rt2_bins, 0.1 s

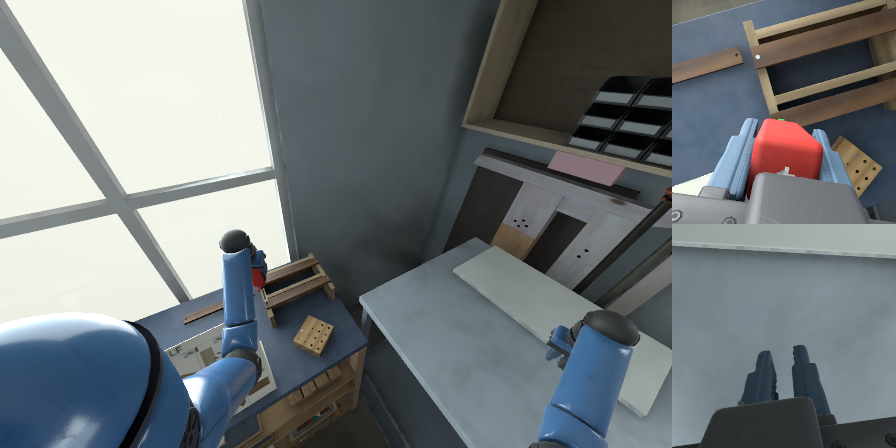R 595 -468 1083, 17 -10 -98, -45 -89 2, 18. L 538 492 1149, 34 14 -93, 39 -92 0, 46. Base. Head 20 37. Camera 111 29 1776, 75 27 -60, 34 -94 0

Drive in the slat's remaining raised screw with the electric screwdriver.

0 128 128 128 128 128 128 206 128 128 128 128 128 128 157 128 128 128 128 128
